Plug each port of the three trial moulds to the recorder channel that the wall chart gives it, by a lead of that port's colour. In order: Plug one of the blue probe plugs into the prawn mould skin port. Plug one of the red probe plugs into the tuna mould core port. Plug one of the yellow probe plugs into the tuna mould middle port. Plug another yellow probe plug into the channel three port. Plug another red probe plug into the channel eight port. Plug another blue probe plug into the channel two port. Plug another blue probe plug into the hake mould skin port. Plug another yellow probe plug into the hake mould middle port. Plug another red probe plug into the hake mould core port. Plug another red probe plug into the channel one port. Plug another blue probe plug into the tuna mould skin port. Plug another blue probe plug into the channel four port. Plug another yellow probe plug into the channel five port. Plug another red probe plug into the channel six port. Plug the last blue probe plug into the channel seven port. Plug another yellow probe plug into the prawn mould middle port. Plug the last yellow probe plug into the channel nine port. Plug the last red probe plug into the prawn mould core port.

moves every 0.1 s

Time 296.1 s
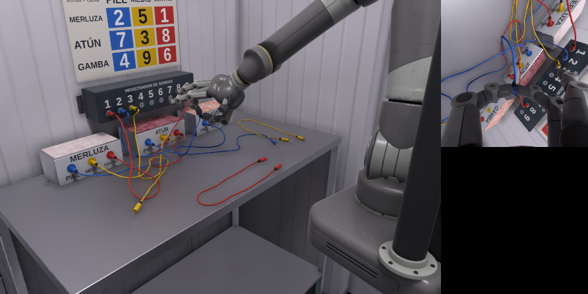C523 R483584512433565537429430494004t500484658i530594677m500511661r470593677e601487443

R485496497499485507500t500516490m500475483e536525551
R485495497498484508500t500516489m500474482e536532554
R484495497498484508500
R483495497498484508500
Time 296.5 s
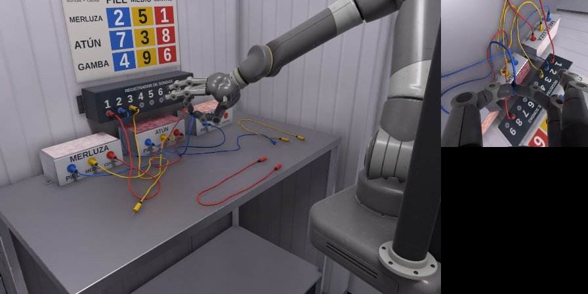C523 R476582510420558519440423480004t500484658i530595677m500511661r470594676e614500465

R482495498496483508500e522548554
R481495499496482508500e513550551
R476496501495480509500e500552550
R466496506493478509500e481556551
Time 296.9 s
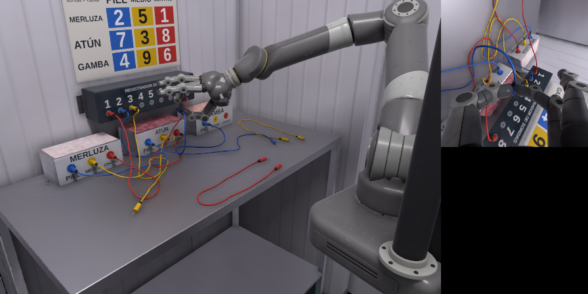C523 R467579509413548492456415471004t500484658i530594677m500511661r470594676e619520487

R460499514493479508500e464552546
R461503521496486506500e458540534
R468504522498493504500e463528522
R480504519
